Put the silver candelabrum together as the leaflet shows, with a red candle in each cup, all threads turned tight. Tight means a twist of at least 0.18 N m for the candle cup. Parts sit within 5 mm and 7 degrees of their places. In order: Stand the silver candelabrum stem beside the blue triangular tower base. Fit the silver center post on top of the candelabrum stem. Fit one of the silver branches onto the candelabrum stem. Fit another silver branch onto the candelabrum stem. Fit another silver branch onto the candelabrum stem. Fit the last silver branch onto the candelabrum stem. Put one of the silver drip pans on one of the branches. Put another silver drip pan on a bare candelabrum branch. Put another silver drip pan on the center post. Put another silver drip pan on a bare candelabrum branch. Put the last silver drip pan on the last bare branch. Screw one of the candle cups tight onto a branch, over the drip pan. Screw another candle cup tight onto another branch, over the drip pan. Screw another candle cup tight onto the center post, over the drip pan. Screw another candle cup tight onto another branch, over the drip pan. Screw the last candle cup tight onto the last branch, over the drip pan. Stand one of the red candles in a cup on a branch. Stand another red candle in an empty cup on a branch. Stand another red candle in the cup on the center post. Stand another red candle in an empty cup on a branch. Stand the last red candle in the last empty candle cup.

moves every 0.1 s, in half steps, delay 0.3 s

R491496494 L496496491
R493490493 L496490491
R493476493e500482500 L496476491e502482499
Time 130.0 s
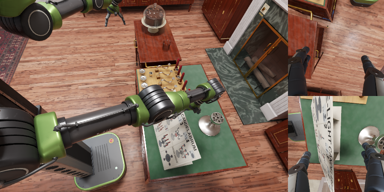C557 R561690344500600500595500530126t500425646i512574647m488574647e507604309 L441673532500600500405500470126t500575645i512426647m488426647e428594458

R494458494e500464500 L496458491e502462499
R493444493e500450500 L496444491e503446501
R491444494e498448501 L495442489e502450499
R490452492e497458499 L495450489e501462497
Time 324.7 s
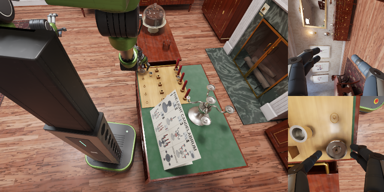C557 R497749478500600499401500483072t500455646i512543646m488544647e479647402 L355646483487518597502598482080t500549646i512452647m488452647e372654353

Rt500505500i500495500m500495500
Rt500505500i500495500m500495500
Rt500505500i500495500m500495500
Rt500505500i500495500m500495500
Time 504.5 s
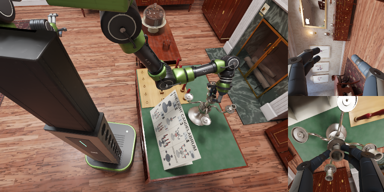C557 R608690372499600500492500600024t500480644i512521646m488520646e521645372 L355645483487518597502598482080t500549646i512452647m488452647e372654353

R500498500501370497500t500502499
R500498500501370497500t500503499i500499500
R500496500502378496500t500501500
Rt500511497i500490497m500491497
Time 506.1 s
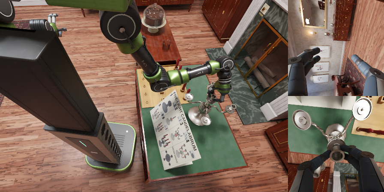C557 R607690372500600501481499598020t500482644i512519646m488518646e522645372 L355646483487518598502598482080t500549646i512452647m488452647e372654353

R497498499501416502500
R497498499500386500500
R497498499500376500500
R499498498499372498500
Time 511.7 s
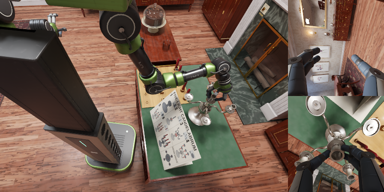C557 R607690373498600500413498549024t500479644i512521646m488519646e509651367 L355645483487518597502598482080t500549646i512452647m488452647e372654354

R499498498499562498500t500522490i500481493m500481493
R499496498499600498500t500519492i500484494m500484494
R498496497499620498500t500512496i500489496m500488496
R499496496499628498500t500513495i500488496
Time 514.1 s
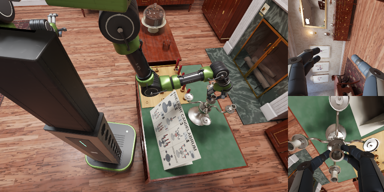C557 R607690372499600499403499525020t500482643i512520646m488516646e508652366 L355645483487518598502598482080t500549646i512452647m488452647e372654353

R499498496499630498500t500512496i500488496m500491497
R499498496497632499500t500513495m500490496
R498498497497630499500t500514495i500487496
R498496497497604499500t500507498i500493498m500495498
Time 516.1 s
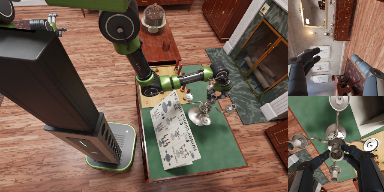C557 R607690372499600499403499524019t500482643i512520646m488515645e508651366 L355645483487518598502598482080t500549646i512452647m488452647e372654353

R499496496498630497500t500515494i500486495m500488495
R499496496497632499500t500513495i500487496m500489496
R498496497497632499500t500512496i500488496
R498496497497608499500m500490497
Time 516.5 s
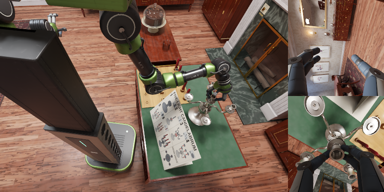C557 R607690372499600501439499579019t500482644i512520646m488515646e515649370 L355646483487518598502598482080t500549646i512452647m488452647e372654353

R498496497497568499500t500512496i500489496m500491497
R498496497498532501500t500511496i500489497
Ri500490497
Rt500510496m500492497
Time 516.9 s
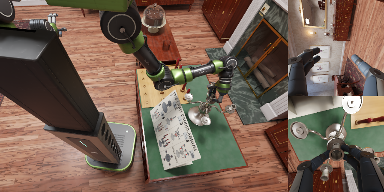C557 R607690372500600500503500600020t500481644i512520646m488515646e524644372 L355645483487518598502598482080t500549646i512452647m488452647e372654353

Rt500510497
R496498498500498500500t500507498i500493498m500494498
R496498498500492500500t500503499i500498499m500498499
R497498499500478500500t500499500i500501500m500501500
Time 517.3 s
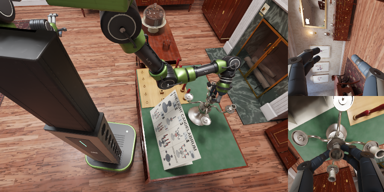C557 R607690372499600500511501599020t500481644i512520646m488515646e526643372 L355646483487518597502598482080t500549646i512452647m488452647e372654353

R497498499500444500500t500499500i500502500m500502500
R500498500502410499500i500501500m500501500
R499498498502386499500
R499498498502374499500
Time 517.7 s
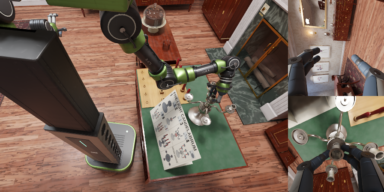C557 R607690372499600500499500600024t500479644i512522646m488517646e524644372 L355645483487518598502598482080t500549646i512452647m488452647e372654353

R497496499499370498500
R497496499501370497500
R497498499501370497500
R499498498501380497500t500501501i500497500m500501500
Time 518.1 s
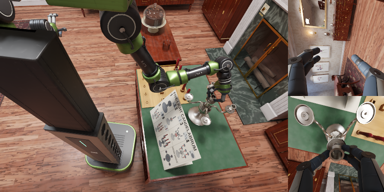C557 R607690372498600500436499577024t500479644i512522646m488518646e514649369 L355646483487518597502598482080t500549646i512452647m488452647e372654354

R501498497501420497500t500506499i500494499m500495499
R501496497501474497500t500515494i500487496m500488496
R499498498501536497500t500520491i500483494m500484494
R499498498502584499500t500516493i500486495m500488495
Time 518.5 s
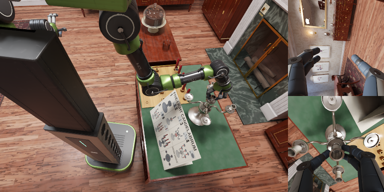C557 R607690372499600499402499521023t500480645i512521646m488517646e507652366 L355645483487518598502598482080t500549646i512452647m488452647e372654353

R498496497499614498500t500514495m500490497
R498496497499626498500t500510497i500489497m500492498
R499496496499630498500t500508498i500491498m500494499
R499496496497630499500t500509497i500490497m500493498
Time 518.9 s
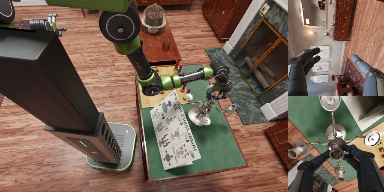C557 R607690372499600500415499552019t500482644i512521646m488515645e510651368 L355645483487518598502598482080t500549646i512452647m488452647e372654353

R498498497497630499500i500491497
R498498497497622499500t500507498i500494498m500496498
R498496497497580499500t500502500i500498500m500499500
R498496497498528501500t500499500i500501500m500501500
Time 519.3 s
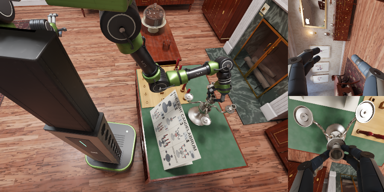C557 R607690372499600501472499596020t500481644i512520646m488515646e519647371 L355646483487518598502598482080t500549646i512452647m488452647e372654353

R496498498498464501500t500498500i500502500m500502500
R497498499500416500500i500502500m500502500
R497498499500386500500
R499496498500374500500
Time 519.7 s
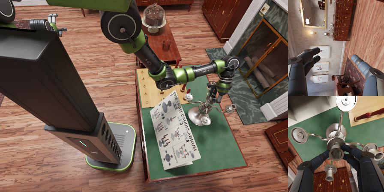C557 R608690372499600500498500600023t500479645i512522647m488516646e523644372 L355645483487518598502598482080t500549646i512452647m488452647e372654353

R499496498500370500500i500499500
R499498498502370499500
R500498500501370497500t500501500
R500498500502378496500t500502501i500496500m500501500
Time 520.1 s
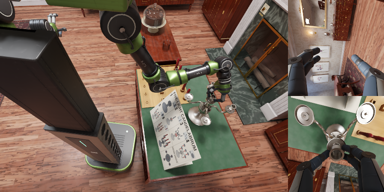C557 R607690372498600500436499577025t500479645i512523647m488518646e514649369 L355646483487518597502598482080t500549646i512452647m488452647e372654353

Rt500506498i500494498m500495498
R501496497502474496500t500514494i500488496m500488496
R498496497501538497500t500517492i500487495m500485495
R498496497499584498500t500514494i500489496m500488496
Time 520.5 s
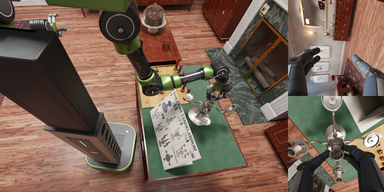C557 R608690373498600499402499521023t500480645i512521646m488518646e507652366 L355645483487518598502598482080t500549646i512452647m488452647e372654353

R498496497499614498500t500513495i500489497
R498496497499626498500
R499496496499630498500t500512496
R499496496497630499500
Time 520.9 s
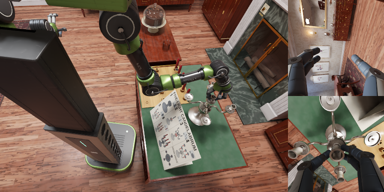C557 R607690372499600500415499552020t500482644i512520646m488517646e509651368 L355645483487518598502598482080t500549646i512452647m488452647e372654353

R498496497497630499500i500490497
R498496497497622499500t500509497i500493498m500492498
R498496497497580499500t500503499i500498499m500497499
R498496497498528501500t500499500i500501500m500501500
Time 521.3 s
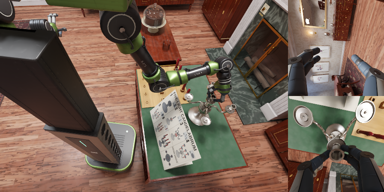C557 R607690372499600501472499596020t500481644i512519646m488516646e519647371 L355645483487518598502598482080t500549646i512452647m488452647e372654353

R496496498498464501500t500499500i500502500m500502500
R497496499500416500500
R497498499500386500500
R497498499500374500500
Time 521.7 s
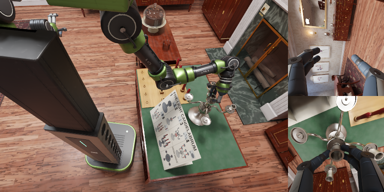C557 R608690372499600500499500600024t500479645i512521646m488518646e523644372 L355645483487518598502598482080t500549646i512452647m488452647e372654353

R499498498500370500500
R499498498502370499500i500499500
R500498500501370497500t500500499
R499496498502378496500t500498501i500497501m500501501
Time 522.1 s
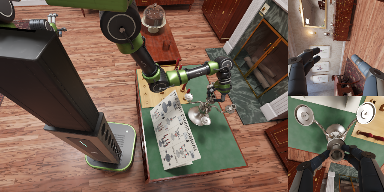C557 R607690372498600500436499577025t500479645i512522646m488519646e514649369 L355646483487518597502598482080t500549646i512452647m488452647e372654353

Rt500507498i500494498m500494498
R501496497502474496500t500517494i500487495m500486495
R499498498501536497500t500524489i500482492m500481492
R499498498499584498500t500520491i500484494m500484494
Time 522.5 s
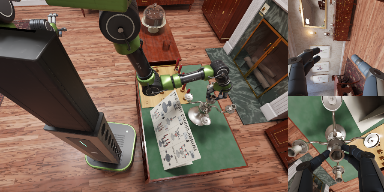C557 R607690372499600499402499521024t500479645i512520647m488519646e507652366 L355645483487518598502598482080t500549646i512452647m488452647e372654353

R498496497499614498500t500518493i500485495m500485495
R498496497499626498500t500517493m500486495
R499496496499630498500t500516494i500486495m500487495
R498496497497630499500
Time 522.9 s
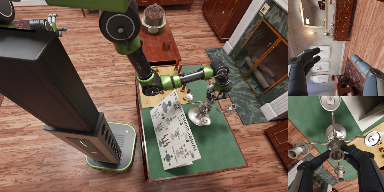C557 R607690372499600500415499552019t500482644i512519646m488516646e509651368 L355645483487518598502598482080t500549646i512452647m488452647e372654353

R498496497497630499500t500515495i500487496m500488496
R498496497497622499500t500511496i500490497m500491497
Rt500504499i500497499m500497499
R498496497498528501500t500499500i500501500m500501500
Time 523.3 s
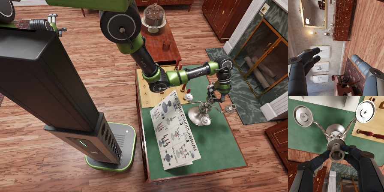C557 R607690372499600501472499596020t500481644i512519646m488516646e519647371 L355645483487518598502598482080t500549646i512452647m488452647e372654353

R496496498498464501500i500501500m500501500
R497498499501416502500
R497498499500386500500
R499498498500374500500
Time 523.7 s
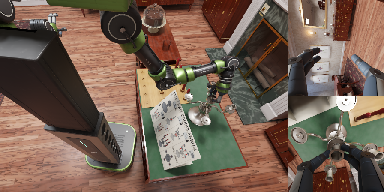C557 R608690372499600500498500600024t500479644i512521646m488518646e523644372 L355645483487518598502598482080t500549646i512452647m488452647e372654353

R499498498501372497500
R499498498501370497500t500501499
R500496500501370497500
R499496498501378497500t500497501i500497500m500501500
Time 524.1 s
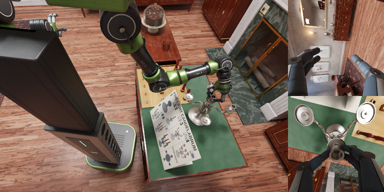C557 R607690372498600500437499577024t500479644i512522646m488518646e514649369 L355646483487518597502598482080t500549646i512452647m488452647e372654353

Rt500506499i500494499m500494499
R499496498501472497500t500517494i500486495m500487495
R499498498501536497500t500521491i500484494m500483494
R499498498502584499500t500514495i500489496m500488496
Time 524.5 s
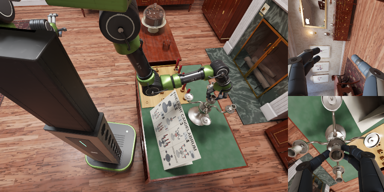C557 R607690372499600499402499522023t500479644i512520646m488518646e507652366 L355645483487518598502598482080t500549646i512452647m488452647e372654353

R499498498502612499500
R498496497499626498500t500512496i500490497
R499496496497630499500t500511496i500491497m500489496
R499498496497630499500t500513496i500490497m500488496
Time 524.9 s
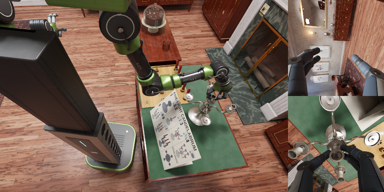C557 R607690372499600501415499552020t500481644i512519645m488517646e509651367 L355645483487518598502598482080t500549646i512452647m488452647e372654353

R498498497497630499500t500514495i500488497m500487496
R498496497497624499500t500516494i500487496m500486495
R497496495497590499500t500515494i500488496
Rt500514495i500489496m500488496
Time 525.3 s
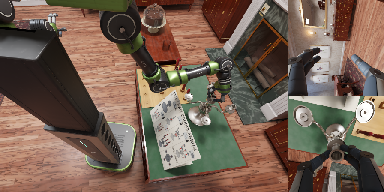C557 R607690372499600501472499596020t500481644i512519646m488517646e519647371 L355646483487518598502598482080t500549646i512452647m488452647e372654353

Rt500508498i500494498m500492498
hold
Rt500507498m500493498
Ri500495499
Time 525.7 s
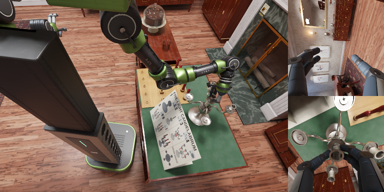C557 R607690372500600500511500599020t500481644i512519646m488517646e525643372 L355646483487518597502598482080t500549646i512452647m488452647e372654353

R497498499500496500500t500504499i500497499m500496499
R497498499500488500500t500501500i500499500m500499500
R497498499500462500500t500499500i500501500m500501500
R499498498500426500500t500498500i500502500m500502500
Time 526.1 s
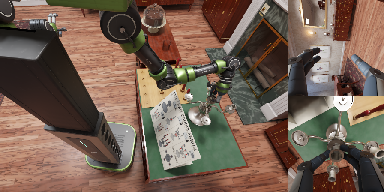C557 R607690372500600500511500599021t500480645i512519646m488517646e525643372 L355646483487518597502598482080t500549646i512452647m488452647e372654353

R499498498500396500500
R497498499500378500500
R497498499500372500500
R499498498502370499500t500501500i500499500
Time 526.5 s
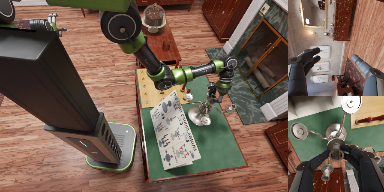C557 R607690372499600500477500597026t500478645i512521646m488519647e520646371 L355646483487518597502598482080t500549646i512452647m488452647e372654353

R500498500501370497500
R500498500501370497500
R499496498501398497500t500503499i500498499m500497499
R499496498502446496500t500512496i500491497m500490497
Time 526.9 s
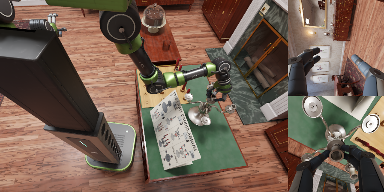C557 R607690372498600500417498556025t500478645i512521646m488520647e511650368 L355646483487518597502598482080t500549646i512452647m488452647e372654354

R499498498501506497500t500520492i500485495m500484494
R498498497501564497500t500520491i500484494m500483493
R498498497499602498500t500518493i500485495m500484494
R498496497499620498500t500516494m500486495
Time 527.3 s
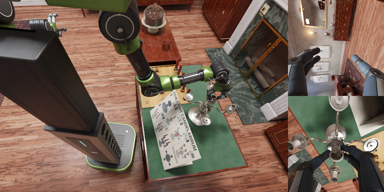C557 R607690372499600500402499520020t500481644i512519646m488517646e507652366 L355645483487518598502598482080t500549646i512452647m488452647e372654353

R499496496499628498500t500515495i500486496
R499496496499630498500t500514495i500487496m500487496
R499496496497632499500i500488496m500488496
R498498497497630499500t500513495i500489496m500489496
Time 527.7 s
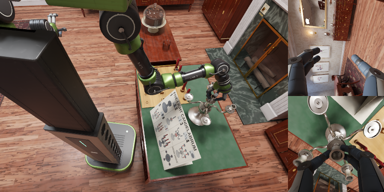C557 R607690372499600501432499573020t500481644i512519646m488517646e512650369 L355646483487518598502598482080t500549646i512452647m488452647e372654353

R498496497497604499500t500507498i500494498m500494498
R498496497498556501500t500501500i500499500m500499500
R498496497498494501500t500499500i500501500m500501500
R496498498500436500500t500499500i500501500m500501500
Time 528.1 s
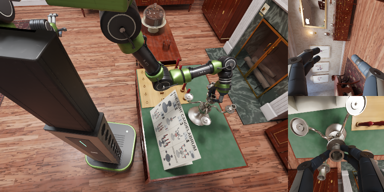C557 R607690372500600500497500600020t500481644i512519646m488517646e523645372 L355645483487518598502598482080t500549646i512452647m488452647e372654353

R497498499500398500500
R497498499500380500500
R499498498500372500500
R499498498500370500500t500501499m500500499
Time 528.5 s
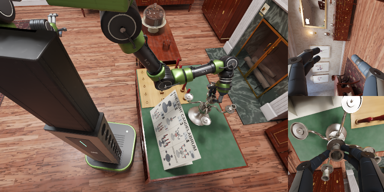C557 R607690372499600500477500597024t500479645i512521646m488519646e520646371 L355646483487518597502598482080t500549646i512452647m488452647e372654353

R500498500501370497500
R498496501501370497500
R500496500502398496500t500502500i500498500m500498500
R499496498502444496500t500512496i500490497m500490497
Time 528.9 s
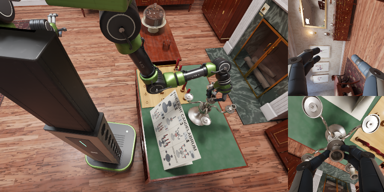C557 R607690372498600500418498557025t500479644i512521646m488519646e511650368 L355646483487518597502598482080t500549646i512452647m488452647e372654353

R499498498501506497500t500521491i500483494m500483494
R498498497501562497500t500517493i500486495m500486495
R498496497499602498500t500514495i500488496m500488496
R498496497499620498500t500513496i500489497
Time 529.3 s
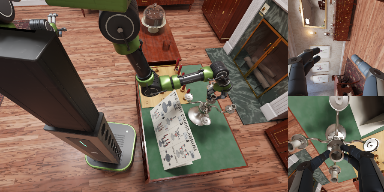C557 R607690372499600499402499520020t500481644i512519646m488517645e507652366 L355645483487518598502598482080t500549646i512452647m488452647e372654353

R499496496499628498500t500514495i500488496
R499498496499630498500t500514495i500489496
R499498496497632499500t500515494i500488496
R498496497497630499500t500516494i500487496m500486496
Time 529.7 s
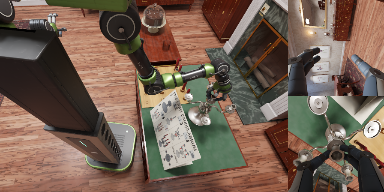C557 R607690372499600500432499573020t500481644i512518646m488517645e512650369 L355646483487518598502598482080t500549646i512452647m488452647e372654353

R498496497497604499500t500508497i500493498m500493498
R498496497497556499500t500499500i500500501m500500499
R498496497498494501500t500498500i500502500m500502500
R497496499500434500500t500498500i500502500m500502500
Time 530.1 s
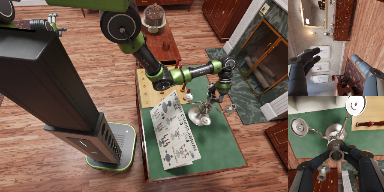C557 R607690372500600500497500600020t500481644i512518646m488517646e523645372 L355645483487518598502598482080t500549646i512452647m488452647e372654353

R497498499501394502500
R497498499500374500500
R499498498499390498500
R501498497499430498500
